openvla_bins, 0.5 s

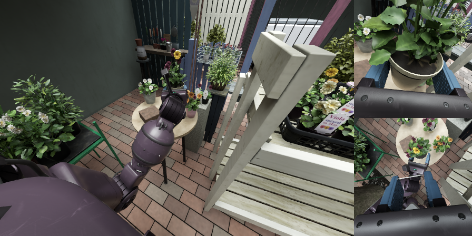R 46 -290 253, -31 31 90, 92 -13 36, 39. L -6 -121 526, 5 -56 83, 99 -5 -10, 74. Camera 1240, 0 -74 -67

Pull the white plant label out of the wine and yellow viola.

128 128 128 128 128 128 95 118 174 193 128 120 120 188
